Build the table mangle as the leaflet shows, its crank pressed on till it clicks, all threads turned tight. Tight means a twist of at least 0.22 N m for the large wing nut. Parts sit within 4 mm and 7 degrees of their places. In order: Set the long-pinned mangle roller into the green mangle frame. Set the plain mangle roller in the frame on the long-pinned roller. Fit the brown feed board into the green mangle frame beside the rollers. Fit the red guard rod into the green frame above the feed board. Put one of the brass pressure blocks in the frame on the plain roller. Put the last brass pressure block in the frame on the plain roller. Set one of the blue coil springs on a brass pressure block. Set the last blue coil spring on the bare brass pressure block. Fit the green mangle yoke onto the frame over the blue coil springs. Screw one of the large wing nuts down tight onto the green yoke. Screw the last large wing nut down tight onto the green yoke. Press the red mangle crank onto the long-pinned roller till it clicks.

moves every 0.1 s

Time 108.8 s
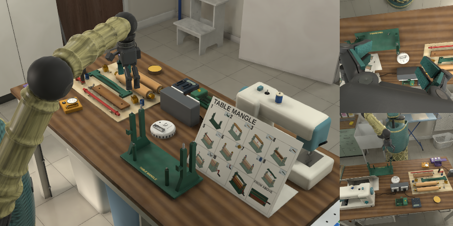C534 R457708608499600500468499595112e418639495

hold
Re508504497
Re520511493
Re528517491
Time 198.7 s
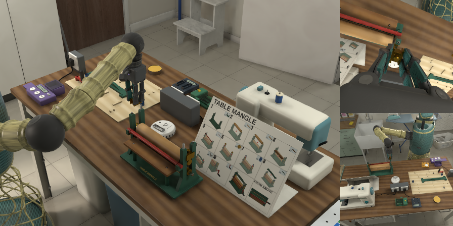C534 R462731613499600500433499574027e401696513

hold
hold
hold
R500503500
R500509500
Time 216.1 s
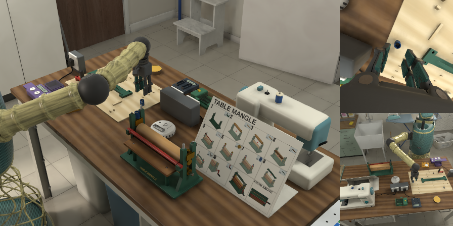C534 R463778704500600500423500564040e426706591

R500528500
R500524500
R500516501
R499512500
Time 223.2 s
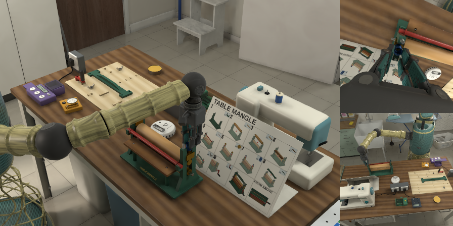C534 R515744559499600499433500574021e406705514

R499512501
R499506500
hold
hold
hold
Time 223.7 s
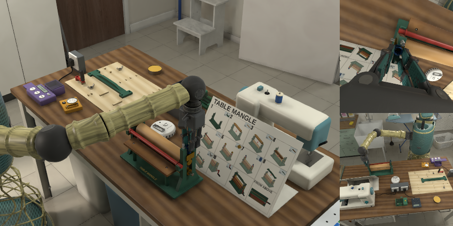C534 R515747559499600499433500574021e406706513

R500499501500500500510
R500499501500500500508
hold
hold
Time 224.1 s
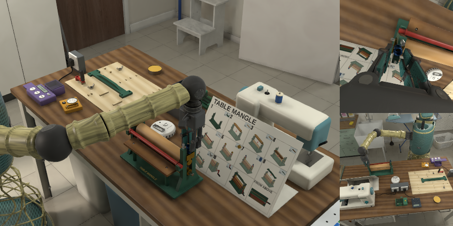C534 R515747560499600500433500574029e406706513

hold
hold
R499492501
R499484501
R498472501
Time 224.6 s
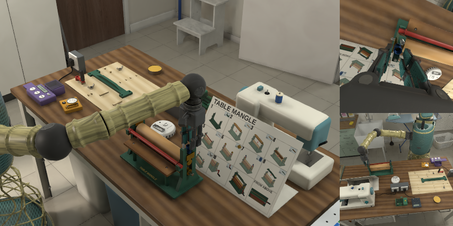C534 R515744560499600500433500574029e406705514

R497464504e500488509
R493461514500497499500e501487510
R488464525500494500507
R481477538500491500500
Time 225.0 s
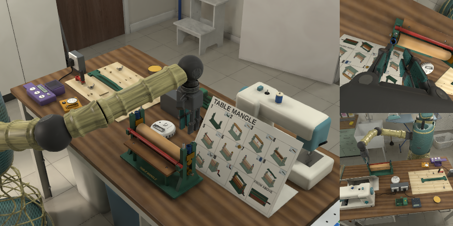C534 R513729563500600500431500572029e406699518

R475490549500488500500e499492505
R473499553500487500500e501496505
R473503555500487500500e502496507
R472505556500487500500e504496510
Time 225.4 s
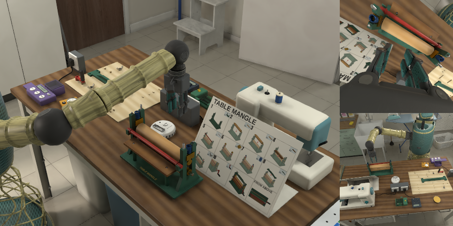C534 R501726588500600499418500557036e405696521

R472504556500486501500e504496512
R472505555501486501500e506495515
R473507555501487501500e507497516
R472508556501487500500e508497519
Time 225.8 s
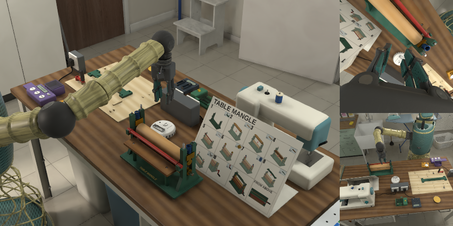C534 R490727609500600499409500541036e408693527

R473509555500486500500e508496521
R473511555500486500500e509497523
R473513555501487501500e510498525
R473515554501487501500e510500526
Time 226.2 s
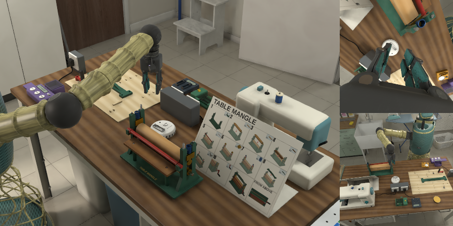C534 R477732636500600499402500519036e412692537

R473516553501487500500e510500528
R473517552501487500500e510501530
R474519552501487501500e510502532
R475520552500488501500e510503534
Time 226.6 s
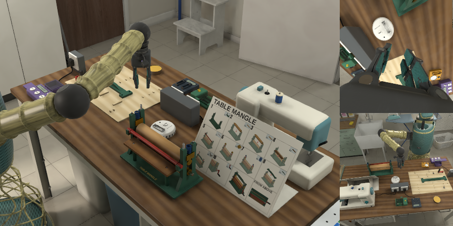C534 R465740660500600500400500499036e416692551

R474520552500488500500e510503536
R474521552501487500500e509504536
R474521552501487500500e508505538
R474521551501488500500e507507540
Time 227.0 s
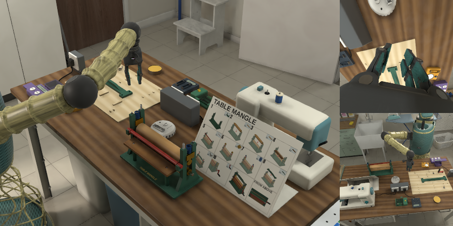C534 R455748680500600499402500482036e420693568

R474521551501488500500e506508541
R475521551501487500500e505508543
R475521551500487500500e503509545
R474521551500488500500e502511546
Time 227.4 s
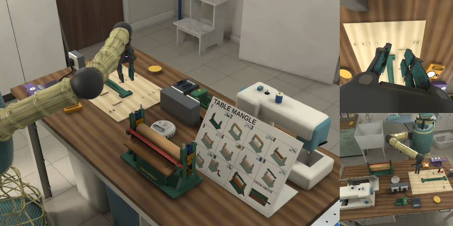C534 R442759706500600499408499461036e422697588

R474521552501488500500e500511546
R474520551501487500500e498512547
R475520550501488500500e496513547
R478519545501489500500e494512543
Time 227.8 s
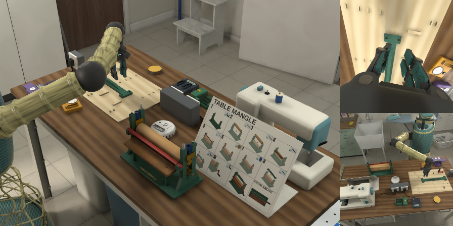C534 R431768728499600500417499444036e421702609

R481516538501490500500e494511537
R486510527501493500500e495508526
R492506516501496500500e497505515
R497502507e499503506
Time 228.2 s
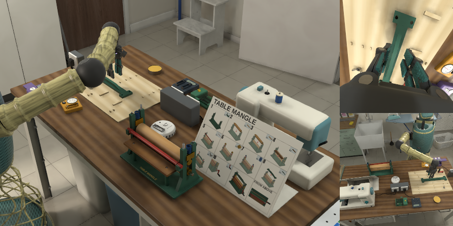C534 R425773741499600500424499435036e419706622

R499500501
hold
hold
hold
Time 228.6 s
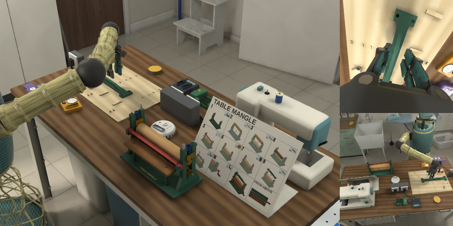C534 R424773742499600501424500435036e419706622

hold
hold
R500500499
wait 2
R500500500
hold
R498502503
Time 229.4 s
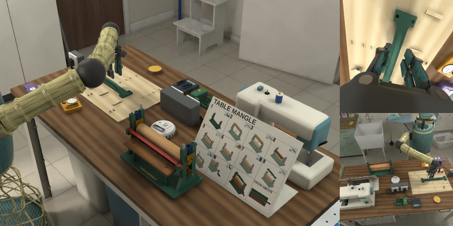C534 R424773741499600501424500435036e419706622

R494506507
R487512515
R480519522e495510523
R479523523e495513525
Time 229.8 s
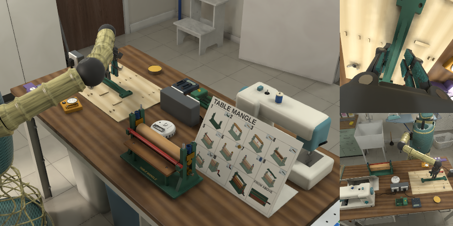C534 R418780749499600500424499435036e417708628

R485525518e496512519
R491523510e499512512
R496519503
R499513500
